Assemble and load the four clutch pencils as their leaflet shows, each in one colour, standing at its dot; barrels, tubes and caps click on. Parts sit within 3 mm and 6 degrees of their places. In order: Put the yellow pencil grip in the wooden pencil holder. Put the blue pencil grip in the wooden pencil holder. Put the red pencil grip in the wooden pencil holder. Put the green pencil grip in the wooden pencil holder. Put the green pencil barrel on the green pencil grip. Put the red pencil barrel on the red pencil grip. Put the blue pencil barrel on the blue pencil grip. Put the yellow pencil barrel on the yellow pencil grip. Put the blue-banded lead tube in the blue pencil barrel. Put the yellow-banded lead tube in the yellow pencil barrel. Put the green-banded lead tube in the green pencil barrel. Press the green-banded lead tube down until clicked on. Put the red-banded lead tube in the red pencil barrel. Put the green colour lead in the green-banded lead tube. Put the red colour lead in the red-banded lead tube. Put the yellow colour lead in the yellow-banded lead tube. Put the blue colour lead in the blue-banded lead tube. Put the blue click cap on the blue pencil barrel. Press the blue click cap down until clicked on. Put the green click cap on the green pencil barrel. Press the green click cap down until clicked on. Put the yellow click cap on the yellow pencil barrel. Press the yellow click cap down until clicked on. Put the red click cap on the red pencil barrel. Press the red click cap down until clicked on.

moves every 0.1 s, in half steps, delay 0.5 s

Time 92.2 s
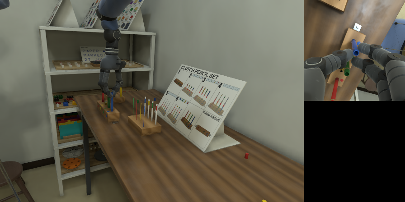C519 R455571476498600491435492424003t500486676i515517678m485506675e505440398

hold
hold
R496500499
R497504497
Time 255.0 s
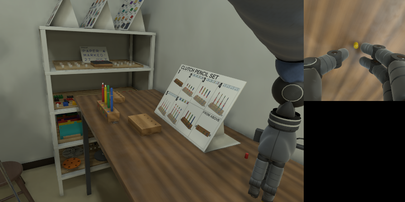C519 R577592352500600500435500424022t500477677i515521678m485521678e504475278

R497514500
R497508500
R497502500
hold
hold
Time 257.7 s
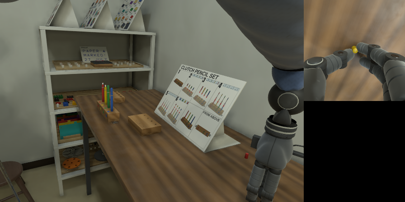C519 R576594353500600500435500424006t500488676i515513679m485521678e503476278

R421470585499500502500
R419470584e519482542
R421468585e520476548
R422468586500500503500e520474548
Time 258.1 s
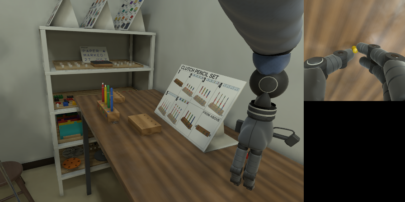C519 R566589364501600499435500424006t500488676i515513679m485521678e504473280

R421470585e520476554
R421470585e521478556
R421470585e520478561
R421468585e519474565
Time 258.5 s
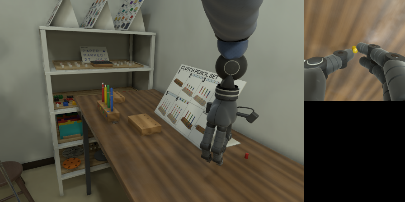C519 R550583381501600498435499424006t500488676i515513679m485521678e507469287

R421470585499498502500
R421468585e518472578
R421470585500500503500e510450584
R422470586e506444586
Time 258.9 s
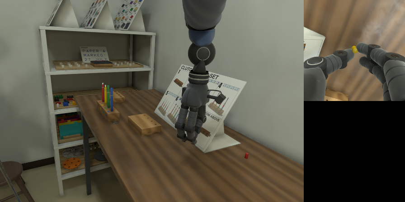C519 R534577399501600498435499424006t500488676i515513679m485521678e512463299

R421468585e505456588
R422468584499500502500e506472586
R422470584e505476588
R422470584e501476589
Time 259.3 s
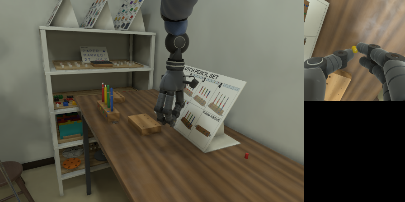C519 R517572416500600497435498424006t500488676i515513679m485521678e515455316

R421470585e498476590
R421470585e491472594
R422470584e478448599
R422470584500500503500e470444598
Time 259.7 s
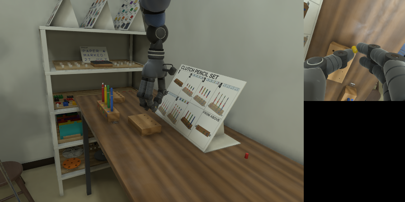C519 R502566434500600496435497424006t500488676i515513679m485521678e516446335

R419470584
R422474584
R422478584500500500500
R421484585e471490601
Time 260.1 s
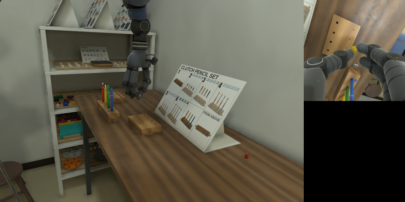C519 R486560451500600496435497424006t500488676i515513679m485521678e513437357

R418488585499500502500e468492601
R420490587e466496597
R426492579
R435494568
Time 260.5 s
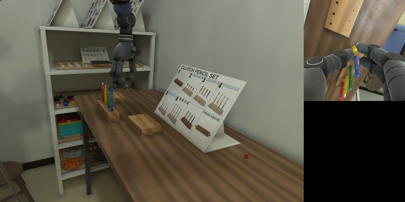C519 R467555471500600495435496424006t500488676i515513679m485521678e507431378

R447494554
R458498543
R466504534
R474510525e487508531
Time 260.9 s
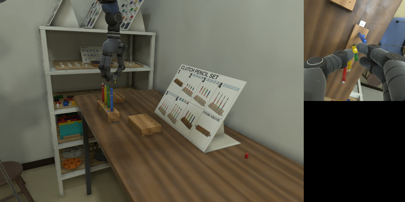C519 R453553486499600494435495424006t500488676i515513679m485521678e499429399

R486510514
R493506505
R497502500
R497500500
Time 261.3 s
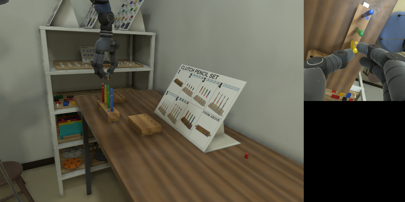C519 R444553496499600494435495424006t500488676i515513679m485521678e494430411

hold
hold
R497510500494500500500
R497520500492500501500
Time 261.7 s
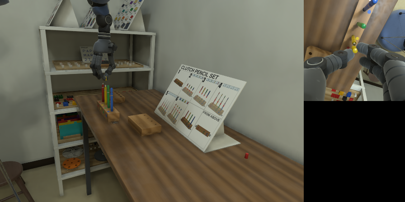C519 R443555498499600494435495424006t500488676i515513679m485521678e493431413

R497524500492500501500
R498518499493498502500
R498512499
R497508500498500499500
R496506499
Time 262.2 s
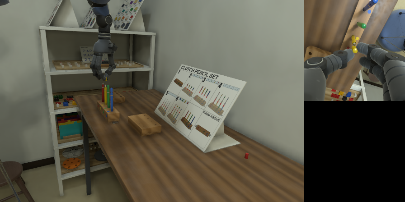C519 R443557498498600492435493425006t500488676i515513679m485521678e492432416

R496506499
hold
hold
hold
